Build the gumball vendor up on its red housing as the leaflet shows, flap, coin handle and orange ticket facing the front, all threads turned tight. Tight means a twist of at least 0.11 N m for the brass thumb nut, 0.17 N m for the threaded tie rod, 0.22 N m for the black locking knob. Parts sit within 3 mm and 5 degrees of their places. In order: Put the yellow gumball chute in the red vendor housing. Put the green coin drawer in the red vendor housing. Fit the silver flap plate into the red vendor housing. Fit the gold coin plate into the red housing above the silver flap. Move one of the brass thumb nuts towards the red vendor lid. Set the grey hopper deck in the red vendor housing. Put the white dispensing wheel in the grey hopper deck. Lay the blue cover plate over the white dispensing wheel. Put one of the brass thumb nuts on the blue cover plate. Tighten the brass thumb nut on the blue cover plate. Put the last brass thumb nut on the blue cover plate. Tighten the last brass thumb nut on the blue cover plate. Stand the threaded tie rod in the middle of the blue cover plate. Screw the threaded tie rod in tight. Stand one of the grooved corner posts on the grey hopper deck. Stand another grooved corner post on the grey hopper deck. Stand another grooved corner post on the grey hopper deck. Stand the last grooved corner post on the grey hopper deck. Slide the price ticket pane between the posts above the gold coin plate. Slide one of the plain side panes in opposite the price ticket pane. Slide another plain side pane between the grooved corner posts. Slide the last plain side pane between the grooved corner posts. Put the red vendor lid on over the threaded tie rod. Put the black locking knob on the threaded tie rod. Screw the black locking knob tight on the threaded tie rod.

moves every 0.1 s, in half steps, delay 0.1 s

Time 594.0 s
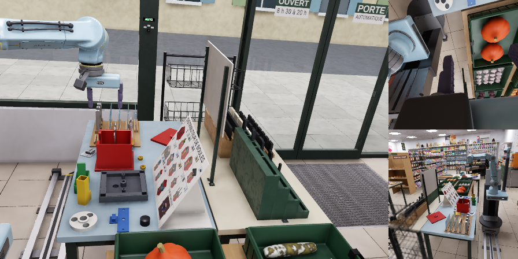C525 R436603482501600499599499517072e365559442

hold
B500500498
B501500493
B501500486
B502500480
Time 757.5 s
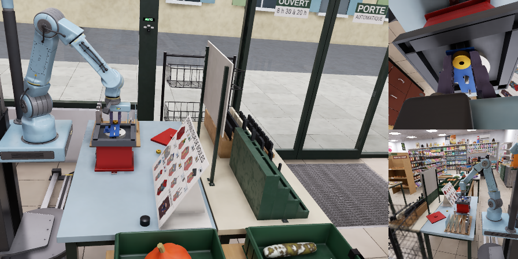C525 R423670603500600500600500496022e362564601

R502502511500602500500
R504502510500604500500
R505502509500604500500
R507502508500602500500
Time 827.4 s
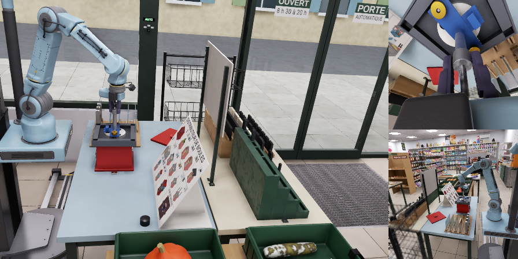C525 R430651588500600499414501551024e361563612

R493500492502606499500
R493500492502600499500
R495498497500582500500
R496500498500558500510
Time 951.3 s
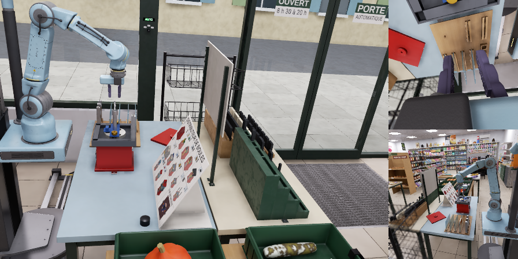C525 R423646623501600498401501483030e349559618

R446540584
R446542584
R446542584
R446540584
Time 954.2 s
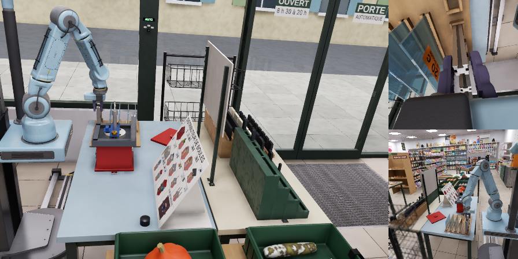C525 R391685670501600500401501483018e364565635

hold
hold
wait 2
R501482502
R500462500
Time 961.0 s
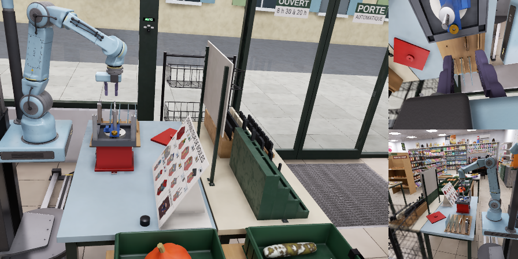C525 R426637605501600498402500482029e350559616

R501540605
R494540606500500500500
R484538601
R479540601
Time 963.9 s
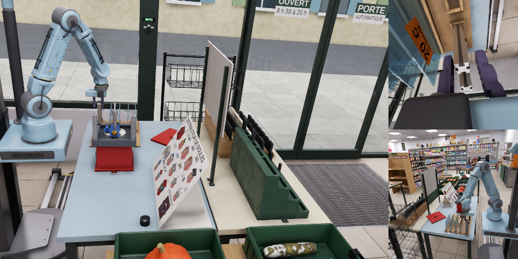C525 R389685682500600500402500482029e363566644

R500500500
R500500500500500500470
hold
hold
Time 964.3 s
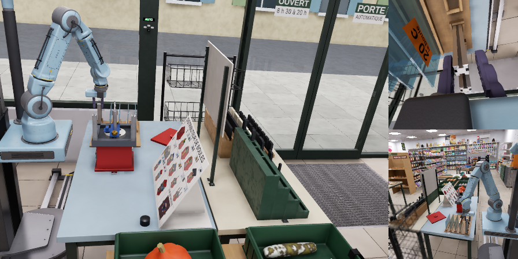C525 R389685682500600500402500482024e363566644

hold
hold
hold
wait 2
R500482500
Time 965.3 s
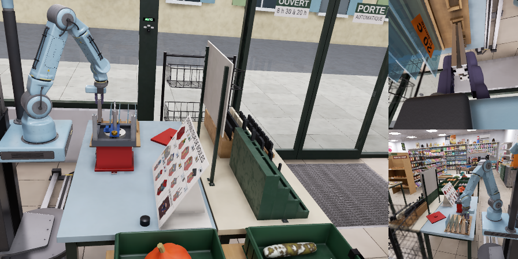C525 R390674681500600500402500482017e354562636

R529410464
R543424449
R554438437
R560456426
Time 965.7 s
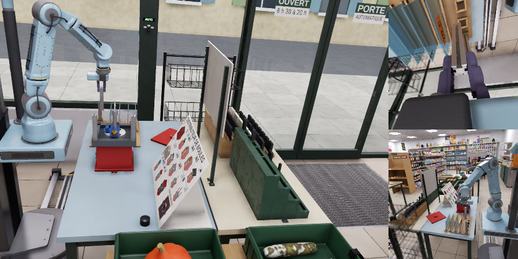C525 R397656672500600500402500482017e345559627

R566466421
R566472421
R568474420
R568476420
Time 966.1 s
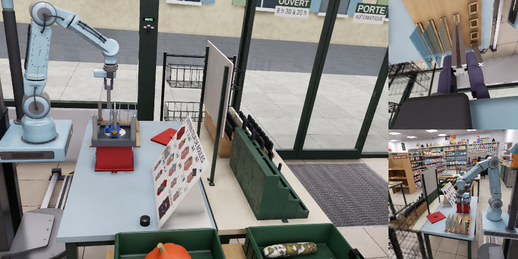C525 R411648655500600500402500482017e347559624

R566476421
R568474420
R567474418
R568474420
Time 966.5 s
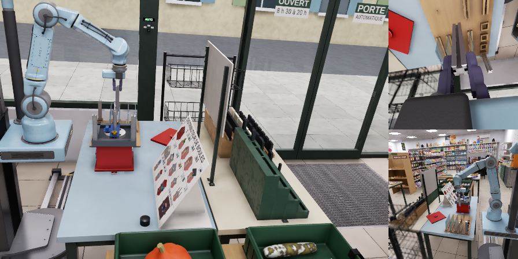C525 R426643637500600499402500482017e353560622

R565476422500500497500
R566478421
R563484424
R551514440
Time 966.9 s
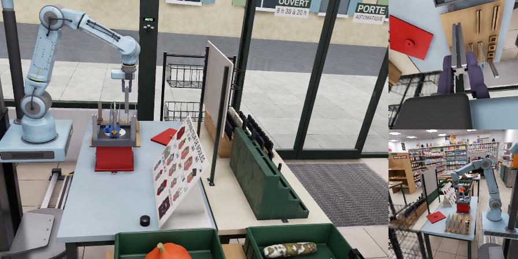C525 R440637620501600500402501482017e363563619

R532542461
R515546481
R505536493
R500518500
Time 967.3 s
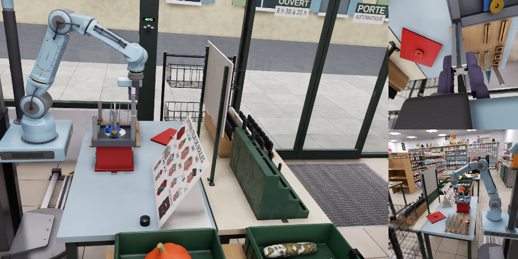C525 R446644613501600499402501482017e369565618

hold
hold
hold
R498502501
R497506500498502501500
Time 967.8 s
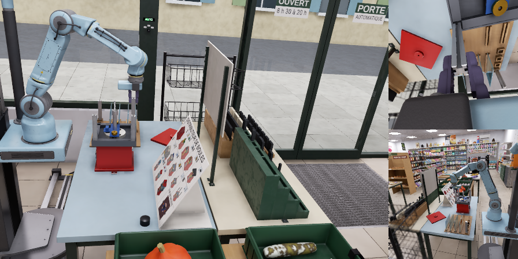C525 R446647613501600499402501482017e370565618

R497508500
R498510501
R500510500
R500510500
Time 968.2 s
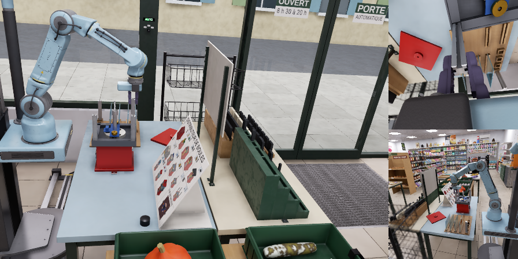C525 R446648613501600499401501483017e370566619

R500510500
R500510500
R500510500
R500508500
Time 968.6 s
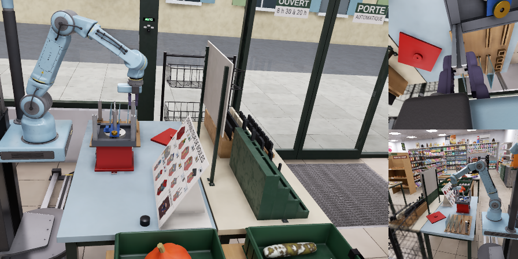C525 R446650613501600499401500483017e371566619

R500504500
R500502500
hold
hold
R500500500500500500510
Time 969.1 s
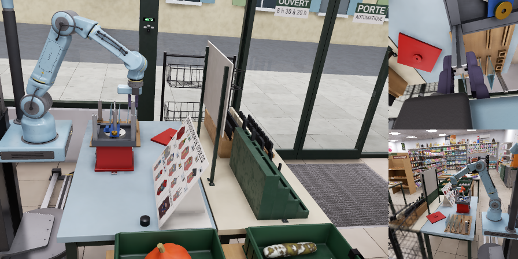C525 R446652613501600499401500483017e372566619

R500500500500500500508
hold
hold
R500494500
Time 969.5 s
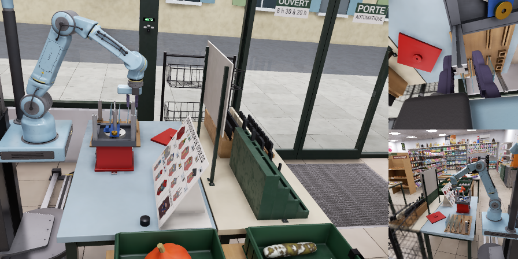C525 R446652613501600499401500483025e372566619

R503480500
R504456502
R503432500
R491426514
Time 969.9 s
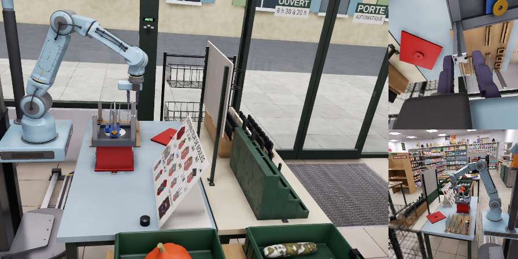C525 R446643613501600499401500483025e369565619

R472438538
R456468562
R448504574
R443530578501500502504
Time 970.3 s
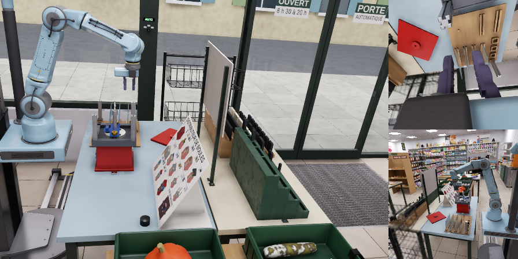C525 R438635625501600499401501483025e359562621

R443538578
R444538575
R442538577
R442538580
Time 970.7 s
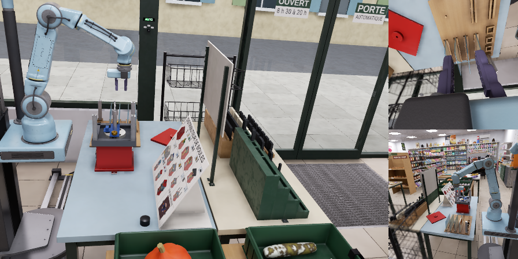C525 R426644642501600499401500483029e353560623

R445538577
R443538578
R443538578
R444538575
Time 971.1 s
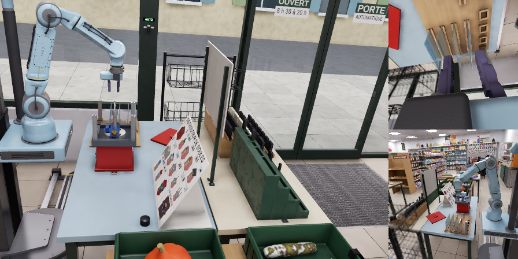C525 R413652659501600499401501483029e351560627

R444538575
R443538578
R443538578
R443538578
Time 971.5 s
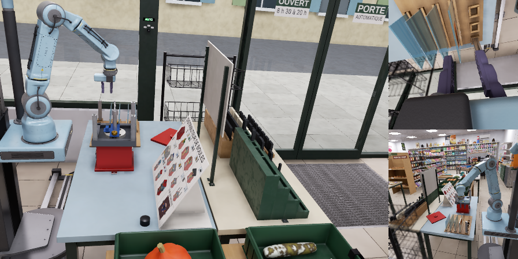C525 R401661676501600499401501483029e352561633

R444538575
R448542572
R456544562
R469542543
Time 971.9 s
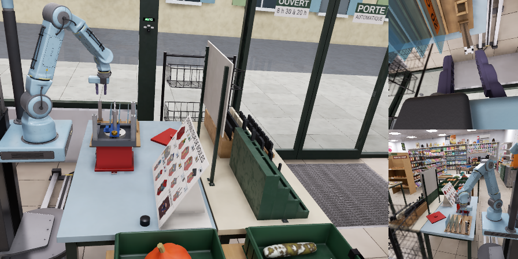C525 R391669690501600500401501483029e355563639

R485536519
R495526504
hold
hold
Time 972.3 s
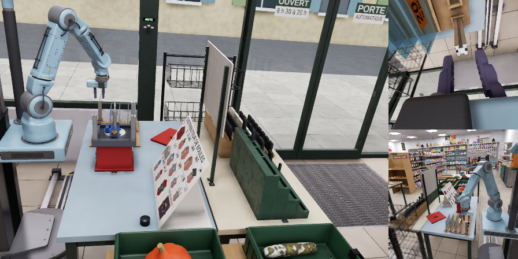C525 R388676694501600500401501483029e358566646

hold
R502512499500498500500
R502526499
R502536499
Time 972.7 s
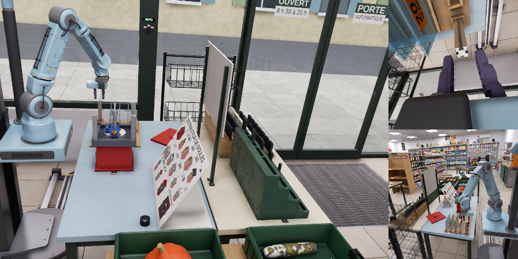C525 R388678694501600500402500482029e359566647

R499536498e522512516
R497528500e518510511
R497516500
R497508500
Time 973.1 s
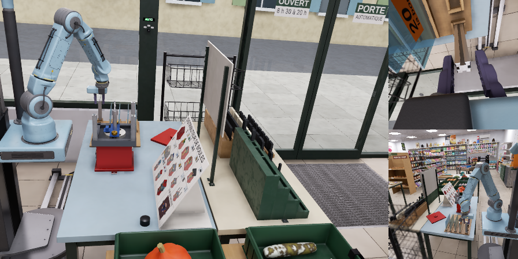C525 R388684694501600500402500482029e363569650

hold
hold
R500500500502500499470
hold
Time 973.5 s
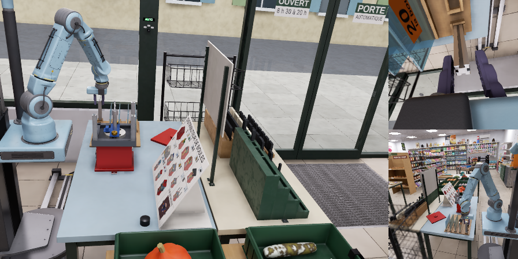C525 R388685694501600500402501482028e363569651

hold
hold
hold
hold
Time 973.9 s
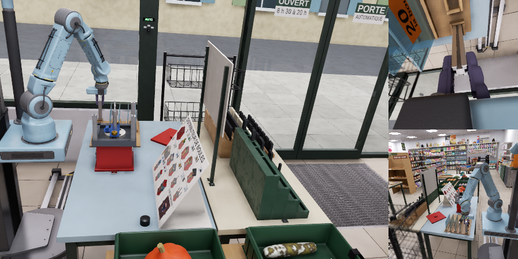C525 R387685694500600500402500482017e363569650

R501488502
R500476500
R502464499
R502460499
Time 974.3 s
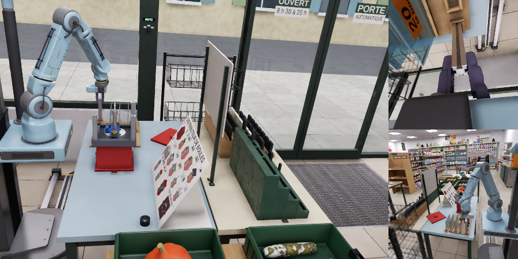C525 R387681694501600501402501482017e362568649

R500466500
R500476500
R500488500
hold
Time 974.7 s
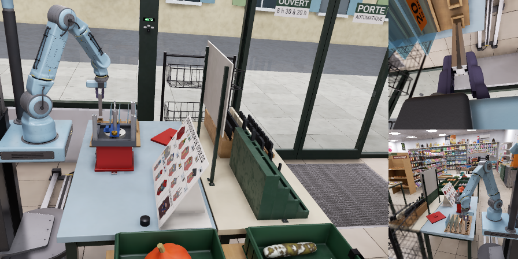C525 R388675694501600501402501482017e357565645

hold
hold
B500503500
B501513500
B501528500
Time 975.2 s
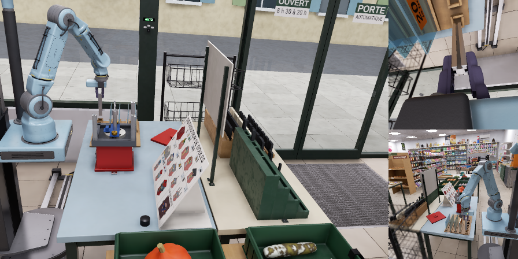C525 R387675695501600501402501482017e357565647

B501541500
B502551501
B502556501
B501557501
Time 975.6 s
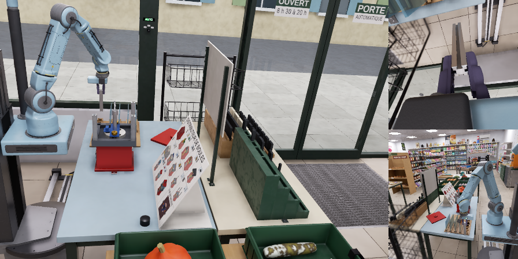C525 R384675713501600501402501482017e355565661

B501554500
B502547500
B502536500
B501523501
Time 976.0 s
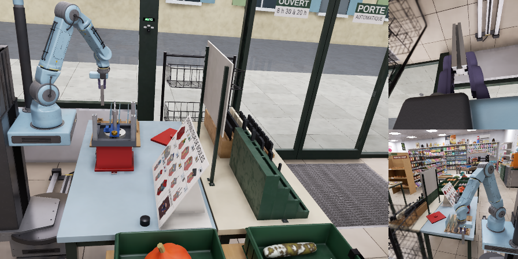C525 R380675737501600500402501482017e350565688

B500509500
hold
hold
hold
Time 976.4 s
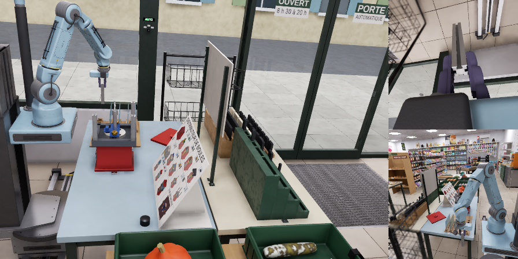C525 R380675739501600501402501482017e350565690

hold
hold
R500482500
R502460499
R508436491
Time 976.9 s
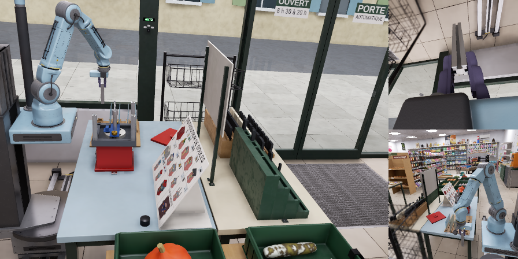C525 R380673739501600501402501482017e349565689

R520422483
R541426465
R560444448
R573466434
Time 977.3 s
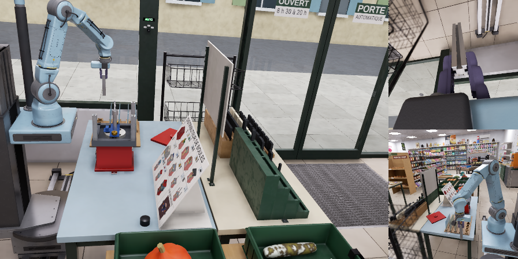C525 R384658735501600501402501482017e343561681

R575482427
R572488421
R568488417
R560488413
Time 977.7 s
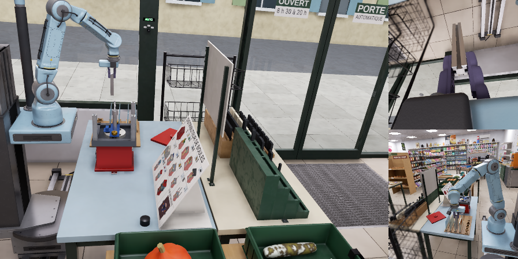C525 R402652717501600501402501482017e344561674

R556490412
R552490407
R545490405
R538488401
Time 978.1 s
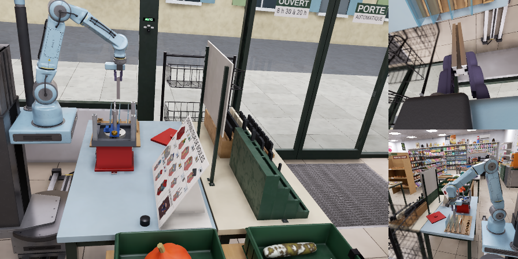C525 R412650700501600500402501482017e345561671

R532488400
R527488400
R521490397
R513488393
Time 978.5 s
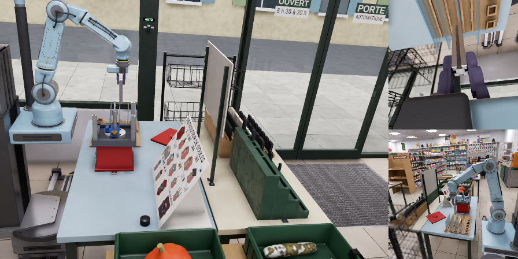C525 R420648675501600500402501482017e347561666

R507488396
R502488395
R496488395
R489488396
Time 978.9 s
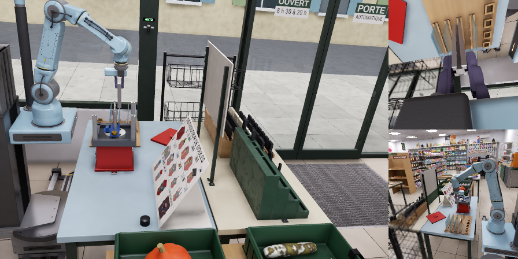C525 R421645651501600500402501482017e347561661

R483488395
R477488398
R470490402
R464490404499502498500
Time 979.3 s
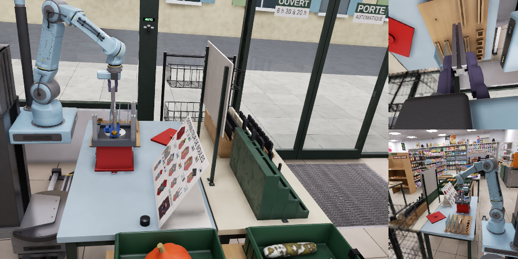C525 R417643631501600500402501482017e346561658

R461490404
R465500414500500500500
R472514431
R484526461
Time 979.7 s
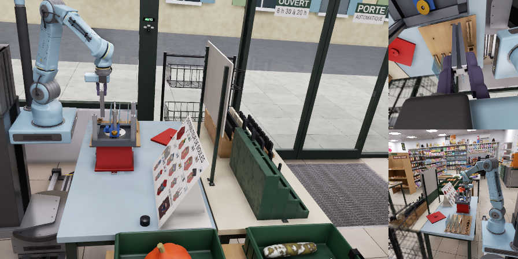C525 R408642609501600500402501482017e347561653

R494528490
R500518500
R500506500
hold
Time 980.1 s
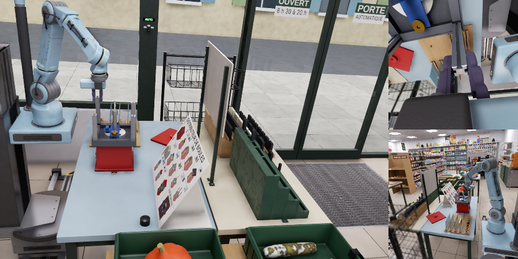C525 R407647606501600500402501482017e348562652

hold
R500500500
R500504500
R501508502
R501510502
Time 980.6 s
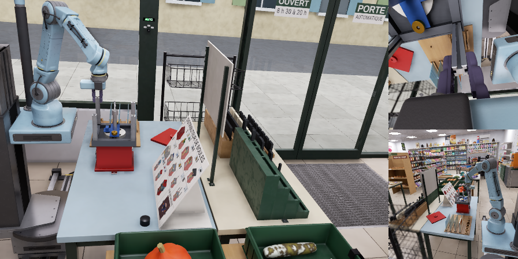C525 R407648606501600500402501482017e349562652

R498508501
R500508500
R500510500
R500510500
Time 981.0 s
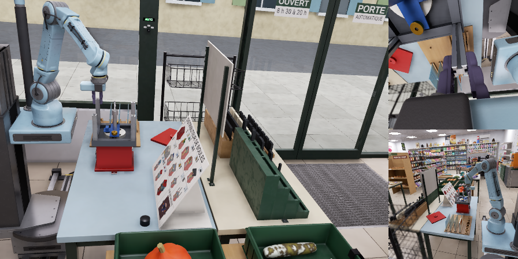C525 R407650606501600500402501482017e350562652

R500510500
R501510502
R501508502
hold
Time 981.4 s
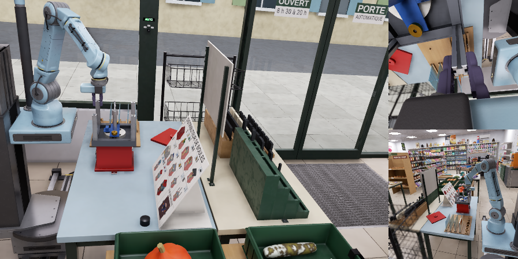C525 R407652606501600500402501482017e350562651

hold
R500500500
hold
R500500500500500500510
R500500500500500500508
hold
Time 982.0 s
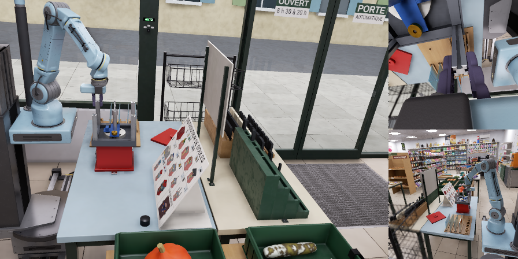C525 R407652606501600499402501482026e350562651

hold
R500498500
R503486500
R506466500
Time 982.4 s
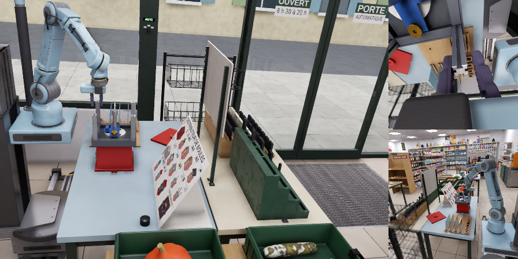C525 R407651606501600500402501482025e350562651

R504438502
R504420507
R513434536
R524470567500500503500
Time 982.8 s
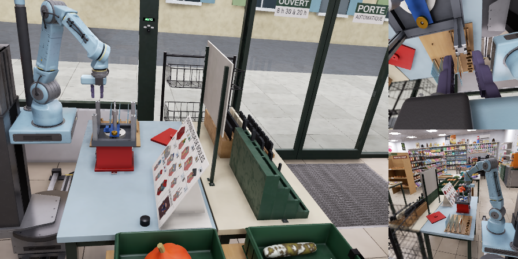C525 R408637607501600499402501483025e345560654

R529510586
R526540591500500500490
R520552594500500500500
R515552596500498503500
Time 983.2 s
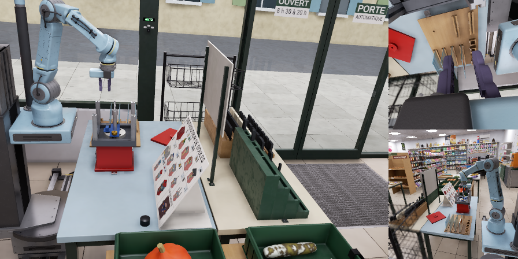C525 R414641626500600499402500483022e345560658

R506550598
R499550596
R492550597500500500500
R488548596
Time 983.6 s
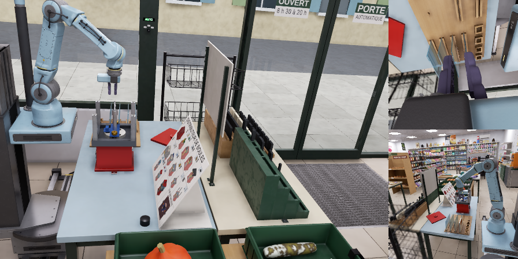C525 R415652647499600499402499482015e346560662

R478548596
R472548596500502503500
R465548591
R462552584
